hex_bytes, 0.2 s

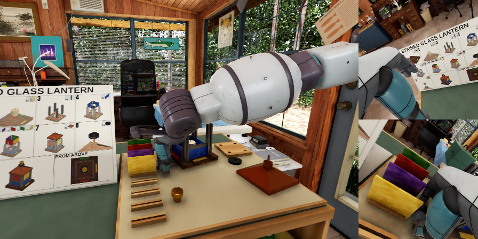R -52 301 532, -2 99 10, -23 -10 97, 0, tips 24 44 134, 27 70 136, 8 54 93. L -364 -37 259, 0 100 0, 57 0 -82, 119, tips 22 14 152, 30 -130 154, 6 -130 154. Base. Camera 311, 0 26 97, 100 0 0

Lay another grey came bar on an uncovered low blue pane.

800800800800800800FF07FF8117E87FD7E27EA80B7FF7F1800800800800800800000800800800800800800800800800800800800
